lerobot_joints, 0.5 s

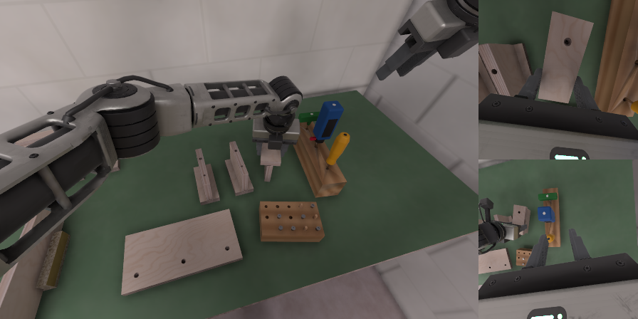R joints 117 63 -103 101 -85 77 20, 505 -297 345, 39 11 -92, 30 -95 1, 38. L joints 78 -8 -96 54 -106 74 60, 516 -87 99, 18 -2 -98, -9 -100 0, 55. Torso joints 468. Base. Head 0 50. Camera 115 1 536, 64 0 -76, 1 -100 0
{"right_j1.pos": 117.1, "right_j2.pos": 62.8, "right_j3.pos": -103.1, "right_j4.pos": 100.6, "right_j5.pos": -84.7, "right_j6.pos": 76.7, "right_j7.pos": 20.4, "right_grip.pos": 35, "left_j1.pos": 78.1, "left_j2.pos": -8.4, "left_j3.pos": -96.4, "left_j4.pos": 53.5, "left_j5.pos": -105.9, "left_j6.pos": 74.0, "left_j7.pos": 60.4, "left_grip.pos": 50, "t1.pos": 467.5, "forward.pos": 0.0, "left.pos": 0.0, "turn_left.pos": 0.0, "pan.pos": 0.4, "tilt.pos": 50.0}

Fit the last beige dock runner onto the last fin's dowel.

{"right_j1.pos": 116.9, "right_j2.pos": 62.4, "right_j3.pos": -103.1, "right_j4.pos": 99.8, "right_j5.pos": -84.5, "right_j6.pos": 76.6, "right_j7.pos": 19.9, "right_grip.pos": 35, "left_j1.pos": 76.3, "left_j2.pos": -9.4, "left_j3.pos": -97.2, "left_j4.pos": 50.8, "left_j5.pos": -106.4, "left_j6.pos": 72.2, "left_j7.pos": 59.3, "left_grip.pos": 41, "t1.pos": 466.6, "forward.pos": -0.1, "left.pos": -0.1, "turn_left.pos": 0.0, "pan.pos": 0.6, "tilt.pos": 50.0}
